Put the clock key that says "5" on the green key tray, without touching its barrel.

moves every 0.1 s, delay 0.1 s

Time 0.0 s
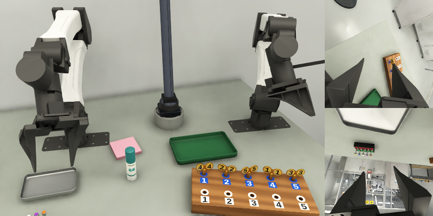C531 R444614369525565428583524551075 L603606411524580445455459420075

hold
L492501494498500506500
L480502486495500515500
L465503476493500527500
L451502468492500538489
L445500466494498545500
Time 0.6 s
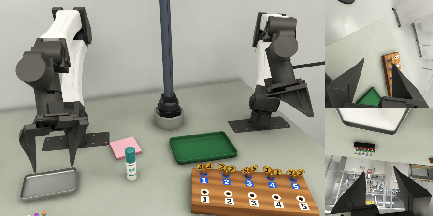C531 R444614369525565428583524551075 L600607410518581445458455421075

L445497469497497548491
L449493472502494549500
L454493474506493548491
L456495477512493545500
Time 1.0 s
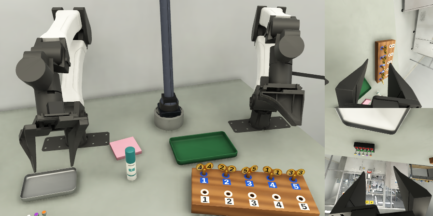C531 R444614369525565428583524551075 L588610403490583445481444420055

L458498478517492542491
L459500480521492539500
L461501480525491535491
L463503478529490531500
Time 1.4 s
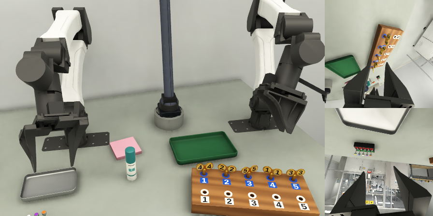C531 R444614369525565428583524551075 L579611397464582456508455411037

L464505476531490526500
L467508475529491521500
L469513476524493515500
L474515483518495510500
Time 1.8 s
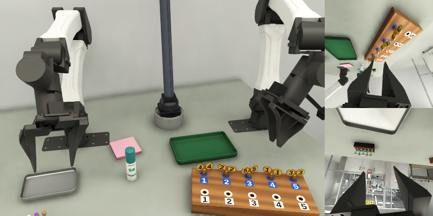C531 R444614369525565428583524551075 L570613388447581474523484404028

L478514490512497506497
L485509494506498504497
L490503494
hold
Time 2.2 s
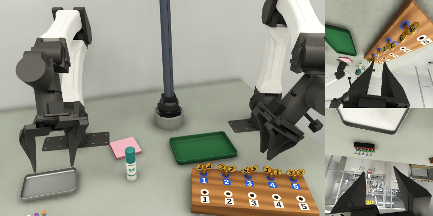C531 R444614369525565428583524551075 L565619385443581486526502404025

hold
hold
hold
L494507493499500500500
L492515491498499500500
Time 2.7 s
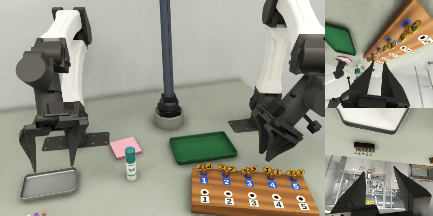C531 R444614369525565428583524551075 L564619385442580486527502404025

L489520491498499499500
L490525494
L491526497
L493525497501498498500
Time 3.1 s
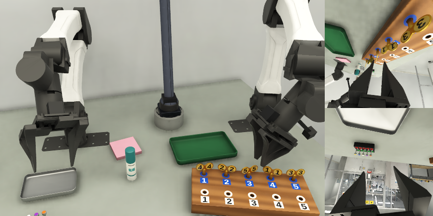C531 R444614369525565428583524551075 L561623383442580485527501404025

L495522500502499498500
L497519502
L499514502502499498500
L500510502
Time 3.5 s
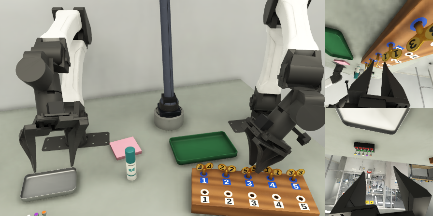C531 R444614369525565428583524551075 L559628384442580486527502404025

hold
L500506501501499499475
hold
hold
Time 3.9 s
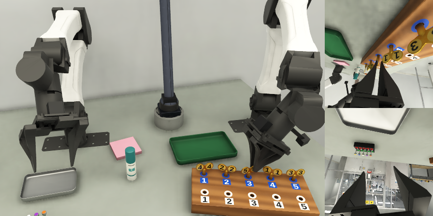C531 R444614369525565428583524551075 L559628384443581486527502404002

hold
L501505501
L502497504
L502487507502500499500
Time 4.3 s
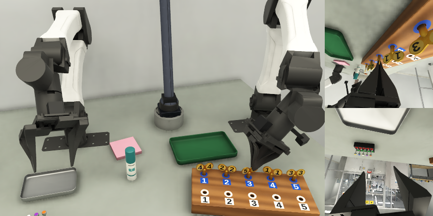C531 R444614369525565428583524551075 L559628384443581486528503404001

L503480509
L503472510503500498500
L502464511
L502461511502500499500
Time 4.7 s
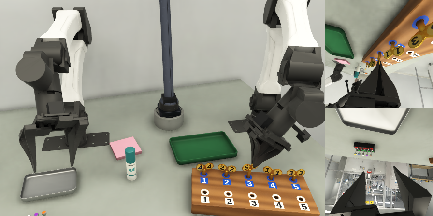C531 R444614369525565428583524551075 L559624384443581486528503404001

L502461507500500499500
L502463501498500499500
L501471498
L501480498498500499500
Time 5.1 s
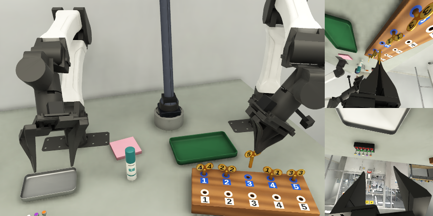C531 R444614369525565428583524551075 L559615385443581486528502404001

hold
hold
L498488511505495501500
L493480519510488503500
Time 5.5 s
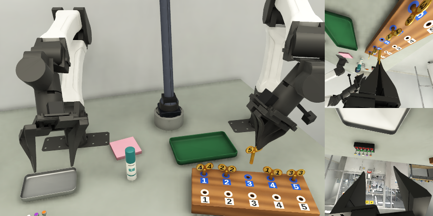C531 R444614369525565428583524551075 L559612385443581486528502404001

L485474528517478506500
L477471534523470509500
L471476537528464511500
L469485538532461513500
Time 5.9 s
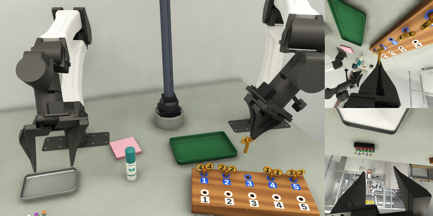C531 R444614369525565428583524551075 L556608391442580487542516411001

L468494538534459514500
L468503539537459514500
L468509536538459513500
L468511530537460513500
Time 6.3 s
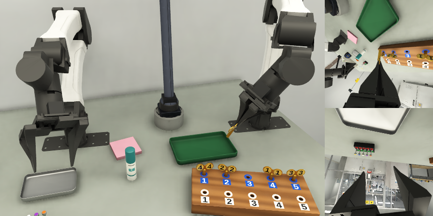C531 R444614369525565428583524551075 L549607402438578490565544438001

L469514525536461513500
L471518522536461512500
L472523521535463511500
L474528520533466510500
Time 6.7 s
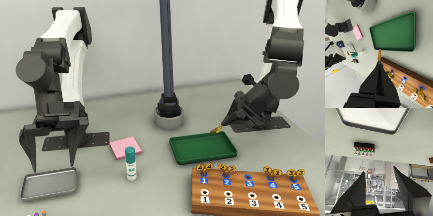C531 R444614369525565428583524551075 L542614411435576495575563482001

L478531518528472508500
L483530516522478507500
L487525512515485505500
L490518509510492504500
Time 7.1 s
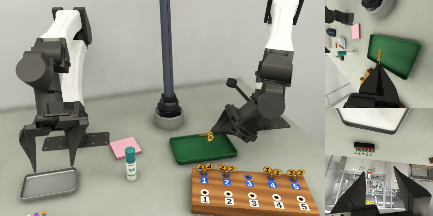C531 R444614369525565428583524551075 L538625419433574500573565520001

L491510505505496503500
L493504502
hold
hold
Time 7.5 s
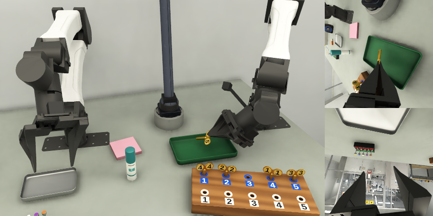C531 R444614369525565428583524551075 L537629420433574501571565527001

L495506500500500503500
L494511500
L496515502
L497516504503500502533
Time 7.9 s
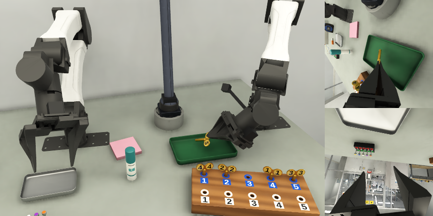C531 R444614369525565428583524551075 L536630420432573500571565527001

L498511504
hold
hold
L499500502
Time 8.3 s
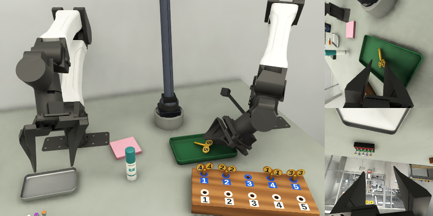C531 R444614369525565428583524551075 L536634421432574501571565528034

L504496506503502502500
L510491510505503501500
L517482514506503501500
L520471515506503501520
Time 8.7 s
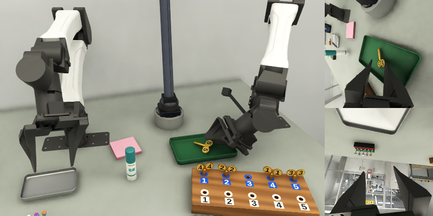C531 R444614369525565428583524551075 L538634421432574502571564529034

L519458512504503502500
L517448510503503502530
L515445507502502502500
L513445504500502502500
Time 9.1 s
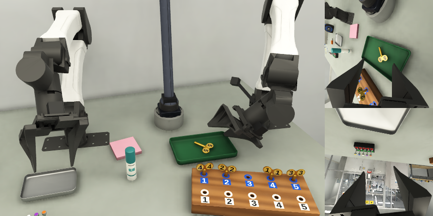C531 R444614369525565428583524551075 L543624422432574503571564530075

L509451500498502502500
L505459498496502503500
L502471499496502503500
hold
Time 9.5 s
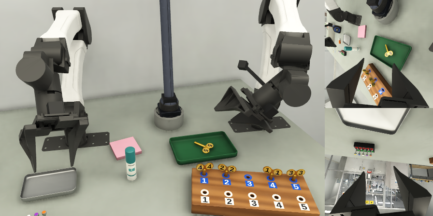C531 R444614369525565428583524551075 L546611419432573500570566527075

hold
hold
hold
hold
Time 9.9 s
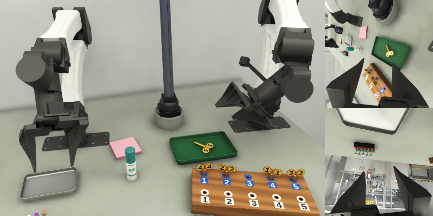C531 R444614369525565428583524551075 L546609420432573501570566527075

hold
hold
hold
hold
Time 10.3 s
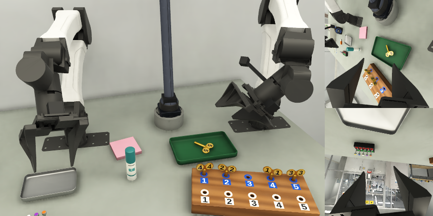C531 R444614369525565428583524551075 L546609420432573501570566527075

hold
hold
hold
hold
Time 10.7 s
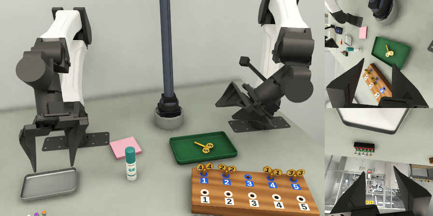C531 R444614369525565428583524551075 L546609420432573501570566527075

done
